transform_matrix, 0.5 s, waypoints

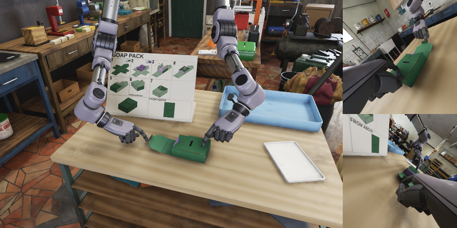R 439 -275 860, 7 21 -98, 28 94 22, 0, tips 33 78 95, 27 111 121, 5 40 64, -11 37 58, -27 36 55. L 559 43 896, 1 -19 -98, -41 89 -18, 0, tips 33 -79 95, 26 -110 121, 5 -40 64, -11 -38 59, -27 -36 55. Base. Camera 1217 -286 1467, -83 19 -53, 23 97 -1
right matrix: -0.958 0.280 0.065 0.439 0.287 0.935 0.206 -0.275 -0.003 0.216 -0.976 0.860; gripper: 0.000; thumb: 0.033 0.078 0.095; index: 0.027 0.111 0.121; middle: 0.005 0.040 0.064; ring: -0.011 0.037 0.058; little: -0.027 0.036 0.055
left matrix: -0.913 -0.407 0.014 0.559 -0.402 0.895 -0.194 0.043 0.066 -0.182 -0.981 0.896; gripper: 0.000; thumb: 0.033 -0.079 0.095; index: 0.026 -0.110 0.121; middle: 0.005 -0.040 0.064; ring: -0.011 -0.038 0.059; little: -0.027 -0.036 0.055
base: 0.000 0.000 0.000

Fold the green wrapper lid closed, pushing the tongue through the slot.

right matrix: -0.956 0.286 0.063 0.448 0.293 0.935 0.199 -0.262 -0.002 0.209 -0.978 0.861; thumb: 0.033 0.078 0.094; ring: -0.011 0.037 0.059
left matrix: -0.911 -0.412 0.001 0.555 -0.406 0.899 -0.161 0.045 0.065 -0.148 -0.987 0.890; thumb: 0.034 -0.079 0.095; index: 0.025 -0.100 0.125
